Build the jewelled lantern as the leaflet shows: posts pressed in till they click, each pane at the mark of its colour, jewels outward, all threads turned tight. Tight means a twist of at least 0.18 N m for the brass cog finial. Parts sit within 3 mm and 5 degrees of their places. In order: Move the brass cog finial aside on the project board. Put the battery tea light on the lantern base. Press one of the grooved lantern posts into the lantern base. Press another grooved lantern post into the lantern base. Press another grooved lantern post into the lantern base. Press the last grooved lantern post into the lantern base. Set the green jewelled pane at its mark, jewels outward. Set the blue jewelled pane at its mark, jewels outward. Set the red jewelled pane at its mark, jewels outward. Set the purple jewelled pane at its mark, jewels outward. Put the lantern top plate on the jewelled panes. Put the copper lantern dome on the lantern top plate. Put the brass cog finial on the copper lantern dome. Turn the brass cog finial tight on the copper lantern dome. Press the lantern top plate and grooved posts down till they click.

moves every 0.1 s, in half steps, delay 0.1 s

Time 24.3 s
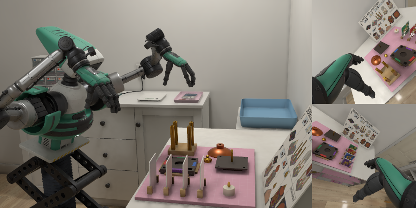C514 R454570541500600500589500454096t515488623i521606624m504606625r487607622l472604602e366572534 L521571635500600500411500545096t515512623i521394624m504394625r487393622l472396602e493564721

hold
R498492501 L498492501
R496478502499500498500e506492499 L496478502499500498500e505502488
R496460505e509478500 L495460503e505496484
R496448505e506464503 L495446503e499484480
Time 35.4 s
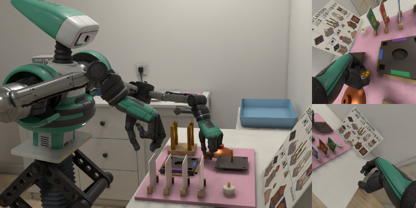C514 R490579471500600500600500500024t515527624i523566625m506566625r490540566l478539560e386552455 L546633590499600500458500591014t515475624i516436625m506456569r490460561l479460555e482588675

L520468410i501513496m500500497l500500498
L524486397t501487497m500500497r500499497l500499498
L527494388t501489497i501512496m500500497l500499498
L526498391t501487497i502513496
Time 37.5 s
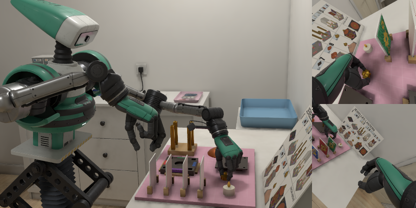C514 R490579471500600500600500500024t515527624i523566625m506566625r490540566l478539560e385552455 L556638549499600501458499591014t515475624i515436625m507455563r490457556l478458551e495591637

L498506501
L500500500
hold
hold
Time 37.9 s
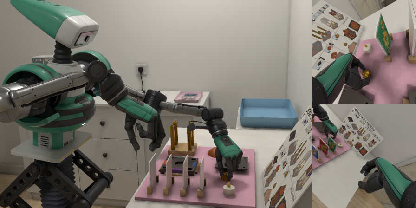C514 R490579471500600500600500500024t515527624i523566625m506566625r490540566l478539560e385552455 L556638549499600500458499591014t515475624i515436625m507455563r490457556l478458551e495592637

hold
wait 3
R501500502502500499500 L498500501
R502502508506502499500
R503506519513504500500
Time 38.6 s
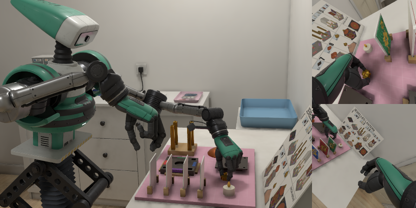C514 R490579472500600501600500500024t515527624i523566625m506566625r490540566l478539560e385552455 L556638549499600500458499591014t515475624i515436625m507455563r490457556l478458551e495592637

R504508529521508500500
R505510538529510498500
R507510546538514498500
R508508554545518499500
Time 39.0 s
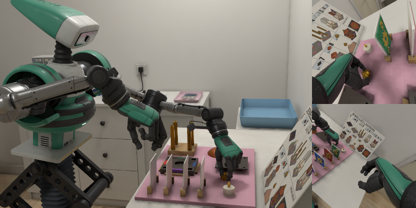C514 R491581479502599517600499494024t515527624i523566625m506566625r490540566l478539560e385552456 L556638549499600500458499591014t515475624i515436625m507455563r490457556l478458551e495592637

R510506561553522501500
R509502563560526502500
R510496565566530506500
R511490564573534509500
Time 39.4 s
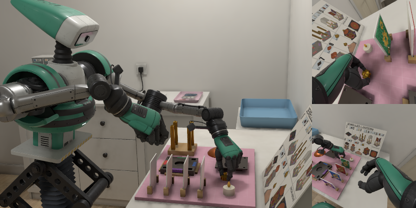C514 R493581493507584553597505478024t515527624i523566625m506566625r490540566l478539560e384552456 L556638549499600500458499591014t515475624i515436625m507455563r490457556l478458551e495592637

R516482560580538514500
R518474551585540516500
R523466542590544520500
R525460530595546525500
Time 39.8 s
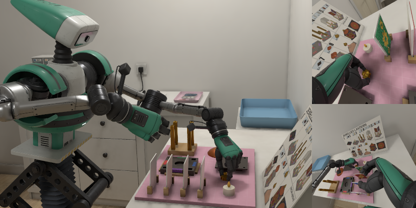C514 R497576506521543588587532463024t515527624i523566625m506566625r490540566l478539560e382551456 L556638549499600500458499591014t515475624i515436625m507455563r490457556l478458551e495592637

R525456518596546528500
R528454506597546530500
R529452498600544531500
R528452489603542531500
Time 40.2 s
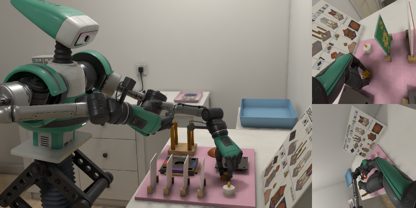C514 R504564509549486586566571474024t515527624i523566625m506566625r490540566l478539560e382551457 L556638549499600500458499591014t515475624i515436625m507455563r490457556l478458551e495592637

R527454483603540531500
R523456479603536531500
R520460478605532531500
R517466477606528530500
